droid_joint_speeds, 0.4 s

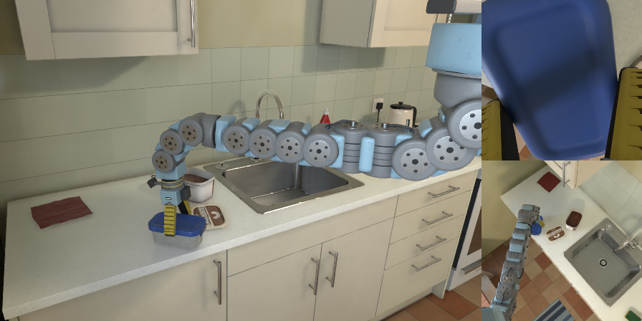R joints 40 29 -1 1 0 -32 -4, 655 -440 58, -7 5 -100, -56 -83 0, 92. Torso joints 304. Base. Camera 807 535 658, -31 -88 -37, -94 33 1

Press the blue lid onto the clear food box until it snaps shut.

[0.72, 0.03, -0.49, -0.08, 0.06, 0.12, 0.25, 0.00, 0.025, 0.000, 0.000, 0.000]
